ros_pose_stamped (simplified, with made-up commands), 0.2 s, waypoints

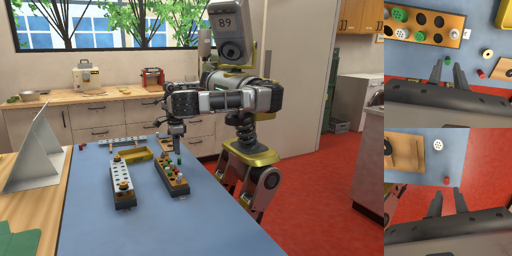R 176 -480 74, 0 0 -100, 26 -97 0, 25. L 287 -72 74, 0 1 -100, -13 -99 -1, 24. Base. Camera 629 908 513, -37 -87 -31, -92 40 -1
right_pose: {position: {x: 0.1761, y: -0.4802, z: 0.0739}, orientation: {x: -0.991, y: -0.131, z: 0.000, w: 0.002}}
right_gripper: {position: 0.0248}
left_pose: {position: {x: 0.2865, y: -0.0723, z: 0.0741}, orientation: {x: -0.998, y: 0.065, z: 0.000, w: 0.004}}
left_gripper: {position: 0.0238}
base: {forward: 0.0000, left: 0.0000, turn_left: 0.000}

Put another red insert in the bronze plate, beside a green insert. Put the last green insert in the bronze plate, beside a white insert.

right_pose: {position: {x: 0.1773, y: -0.4798, z: 0.0711}, orientation: {x: -0.990, y: -0.140, z: 0.000, w: 0.001}}
left_pose: {position: {x: 0.2849, y: -0.0725, z: 0.0707}, orientation: {x: -0.998, y: 0.065, z: 0.001, w: 0.002}}
